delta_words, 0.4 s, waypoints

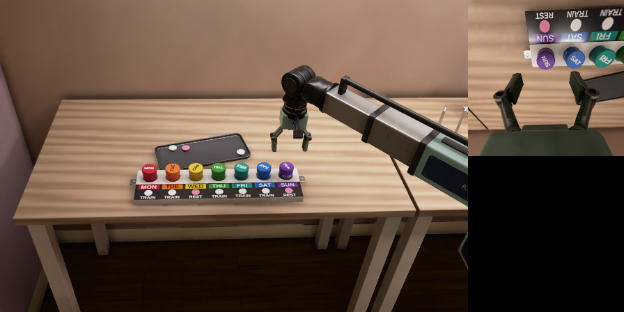R 192 861 1080, 0 100 0, -100 0 -6, 80. Base. Camera 1842, 2 64 77, 100 -3 0

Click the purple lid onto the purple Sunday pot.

R up 45 tipaway 0 close 1 B501500500
